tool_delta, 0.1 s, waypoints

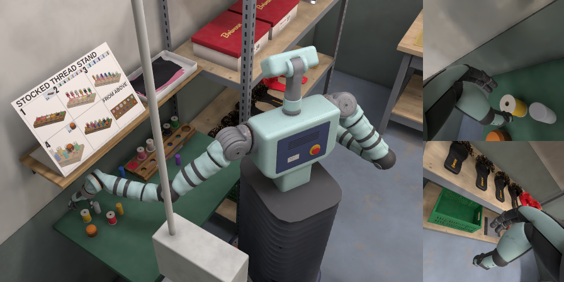R 452 1534 1512, 0 100 0, -44 0 90, 55, tips 13 5 105, 18 73 105, 3 73 106. L -569 1458 1081, 1 100 0, 100 -1 6, 50, tips 13 -8 105, 18 -70 106, 4 -70 105. Base. Camera 1544, -2 71 71, 100 2 0

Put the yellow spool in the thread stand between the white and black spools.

R499500500500500500501t500500500i500501500m500500500 L500499504500500500501t500501500i500500500m499499500 B500500500
